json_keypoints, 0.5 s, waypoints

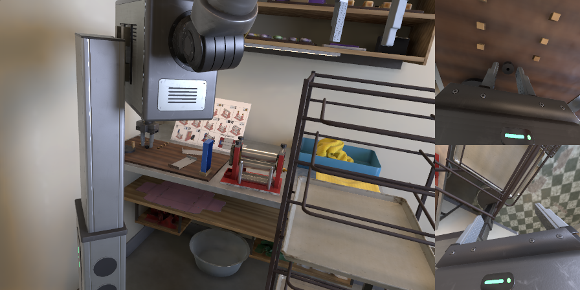R 301 -414 1450, 0 0 -100, 0 -100 0, 110. L 211 699 856, 0 0 -100, 68 -73 0, 38. Base. Camera -225 -862 1423, 46 83 -32, 89 -45 10
{"right": {"points": [300.6, -414.1, 1570.4, 300.5, -349.0, 1450.4, 300.5, -479.0, 1450.4]}, "left": {"points": [211.6, 699.4, 975.6, 230.9, 677.9, 855.6, 191.4, 720.5, 855.7]}, "base": [0.0, 0.0, 0.000]}

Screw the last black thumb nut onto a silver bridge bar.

{"right": {"points": [300.2, -414.2, 1570.4, 300.3, -349.1, 1450.4, 300.2, -479.1, 1450.4]}, "left": {"points": [212.3, 698.8, 969.1, 219.1, 691.5, 849.1, 205.5, 706.3, 849.1]}, "base": [0.0, 0.1, 0.000]}
